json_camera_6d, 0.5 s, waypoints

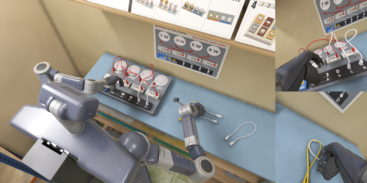R 350 139 1316, 9 54 84, 76 -58 29, 0, tips 18 38 107, 21 51 108, 7 44 65, -10 41 58, -22 41 53. L -106 -20 1289, 39 49 78, -34 86 -37, 26, tips 15 -26 125, 24 -68 125, 6 -67 125, -10 -40 66, -21 -39 59. Base. Camera 1202, -9 -54 -83
{"right": {"position": [0.350, 0.139, 1.316], "rotation": [-0.643, -0.609, 0.465, 0.760, -0.582, 0.290], "gripper": 0.000, "thumb": [0.018, 0.038, 0.107], "index": [0.021, 0.051, 0.108], "middle": [0.007, 0.044, 0.065], "ring": [-0.010, 0.041, 0.058], "little": [-0.022, 0.041, 0.053]}, "left": {"position": [-0.106, -0.020, 1.289], "rotation": [0.854, 0.118, -0.507, -0.340, 0.864, -0.371], "gripper": 0.026, "thumb": [0.015, -0.026, 0.125], "index": [0.024, -0.068, 0.125], "middle": [0.006, -0.067, 0.125], "ring": [-0.010, -0.040, 0.066], "little": [-0.021, -0.039, 0.059]}, "base": [0.000, 0.000, 0.000]}

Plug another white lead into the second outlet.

{"right": {"position": [0.374, 0.142, 1.294], "rotation": [-0.650, -0.603, 0.464, 0.755, -0.586, 0.296], "gripper": 0.000, "thumb": [0.019, 0.047, 0.103], "index": [0.021, 0.044, 0.104], "middle": [0.007, 0.045, 0.063], "ring": [-0.010, 0.043, 0.056], "little": [-0.022, 0.041, 0.052]}, "left": {"position": [-0.109, -0.016, 1.284], "rotation": [0.833, 0.138, -0.535, -0.381, 0.845, -0.375], "gripper": 0.024, "thumb": [0.015, -0.027, 0.124], "index": [0.024, -0.067, 0.125], "middle": [0.006, -0.066, 0.125], "ring": [-0.010, -0.041, 0.066], "little": [-0.021, -0.039, 0.059]}, "base": [0.000, 0.000, -0.001]}
